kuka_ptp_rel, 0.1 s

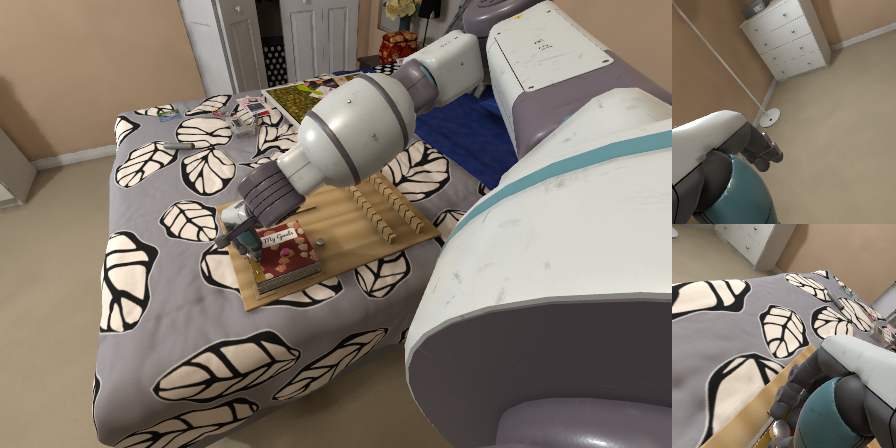R joints -35 106 41 133 34 -63 94, 590 -357 772, -1 -1 -100, 96 -29 0, 19, tips 21 38 153, 34 77 155, 9 78 155. L joints 91 44 -23 104 49 -104 27, 788 338 1074, 0 0 -100, -100 0 0, 119, tips 22 14 152, 30 -130 154, 6 -130 154. Torso joints 346. Base. Head -60 45. Camera 202 -70 1298, 35 -61 -71, -87 -50 0

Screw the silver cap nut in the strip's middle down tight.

R: GRIP(12.1)
R: SET_thumb({thumb_x 0.0, thumb_y -1.2, thumb_z -0.5})
R: SET_index({index_x 0.0, index_y -2.5, index_z 0.0})
R: SET_middle({middle_x -0.1, middle_y -1.9, middle_z 0.3})
